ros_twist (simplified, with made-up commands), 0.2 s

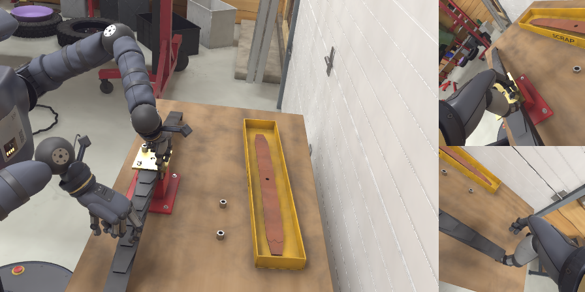R 493 -287 200, 0 0 -100, 100 0 0, 61, tips 15 9 125, 24 85 126, 6 85 126, -10 40 66, -22 39 60. L 519 76 147, 0 0 -100, -8 -100 0, 27, tips 15 -26 124, 24 -68 125, 7 -67 125, -10 -40 66, -21 -39 59. Base. Camera 731 -982 892, -4 85 -53, 99 10 8

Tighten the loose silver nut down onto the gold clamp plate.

right_twist: {linear: {x: 0.000, y: 0.000, z: 0.000}, angular: {x: 0.00, y: 0.00, z: 0.00}}
right_gripper: {position: 0.061}
right_thumb: {thumb_x: 0.000, thumb_y: 0.000, thumb_z: 0.000}
right_index: {index_x: 0.000, index_y: 0.000, index_z: 0.000}
right_middle: {middle_x: 0.000, middle_y: 0.000, middle_z: 0.000}
right_ring: {ring_x: 0.000, ring_y: 0.000, ring_z: 0.000}
right_little: {little_x: 0.000, little_y: 0.000, little_z: 0.000}
left_twist: {linear: {x: 0.001, y: 0.000, z: 0.002}, angular: {x: 0.00, y: 0.02, z: 2.00}}
left_gripper: {position: 0.027}
left_thumb: {thumb_x: 0.000, thumb_y: 0.000, thumb_z: 0.000}
left_index: {index_x: 0.000, index_y: 0.000, index_z: 0.000}
left_middle: {middle_x: 0.000, middle_y: 0.000, middle_z: 0.000}
left_ring: {ring_x: 0.000, ring_y: 0.000, ring_z: 0.000}
left_little: {little_x: 0.000, little_y: 0.000, little_z: 0.000}
cmd_vel: {linear: {x: 0.000, y: 0.000}, angular: {z: 0.00}}
